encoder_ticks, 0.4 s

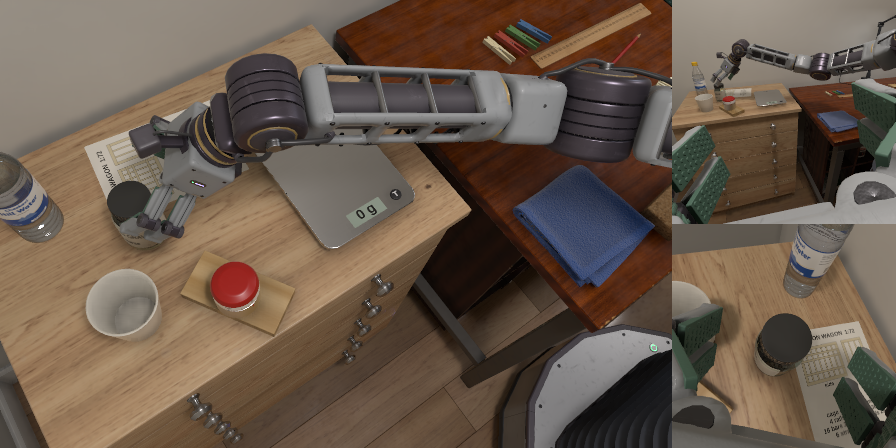R joints 39 58 -9 60 -138 63 13, 677 -800 932, 56 -36 -74, -54 -84 0, 105. L joints 46 31 -26 96 -55 81 -38, 537 51 1134, -26 -96 -13, -94 21 28, 112. Torso joints 279. Camera 708 -426 1536, -30 -31 -90, -82 57 7
2497,2708,1944,2736,475,2770,2195,105,2575,2406,1755,3142,1424,2971,1614,112,279

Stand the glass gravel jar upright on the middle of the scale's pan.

2532,2670,1917,2643,463,2708,2159,105,2575,2406,1754,3142,1424,2972,1614,112,279
